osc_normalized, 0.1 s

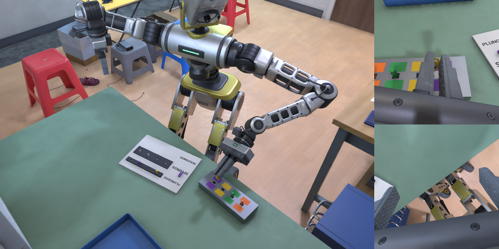R 326 -271 257, 0 0 -100, -68 -74 0, 110. L 463 301 78, 88 -23 -41, -36 -89 -28, 8. Base. Camera 1056 518 879, -64 -36 -68, -49 87 -1

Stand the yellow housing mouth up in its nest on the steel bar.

[0.000, 0.000, 0.000, 0.000, 0.000, 0.000, -1.00, 0.012, 0.036, -0.005, -0.110, -0.025, 0.026, 0.87, 0.000, 0.000, 0.000]
